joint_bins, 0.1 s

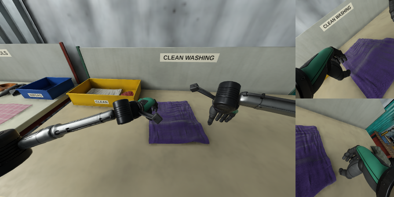R joints 107 59 -98 120 53 -96 106, 516 -251 927, 6 -2 -100, 70 -71 5, 33, tips 15 22 124, 21 71 125, 4 71 125, -13 71 122, -28 73 109. L joints 71 45 -69 123 27 -62 62, 537 23 925, 31 -21 -93, -88 30 -37, 34, tips 15 -22 124, 21 -71 125, 4 -71 125, -12 -71 121, -27 -73 109. Torso joints 201. Base. Head 6 24. Camera 171 9 1267, 82 9 -56, 10 -100 -2

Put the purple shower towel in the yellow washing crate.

128 130 126 135 119 130 125 89 128 128 128 128 128 128 128 128 128 128 128 128 128 128 128 127 127 128 130 128 124 131 89 128 128 128 128 128 128 128 128 128 128 128 128 128 128 128 128 128 128 128 128 128
